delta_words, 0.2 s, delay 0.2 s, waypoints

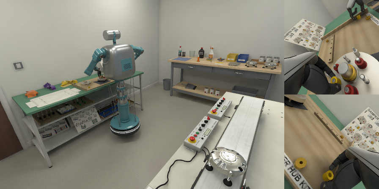R -337 706 2439, 0 100 1, -85 0 52, 22, tips 15 21 125, 15 72 125, 6 43 74. L -694 648 2236, 0 100 0, -19 0 -98, 8, tips 15 -30 125, 15 -63 125, 7 -44 67. Base. Camera 739, -2 41 91, 100 4 0

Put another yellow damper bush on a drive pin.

R right 1 up 1 ccw 1 close 1t500501499i500499500m500499500 L down 10 ccw 1 close 8t500496498i501505499m500500500 B500500500
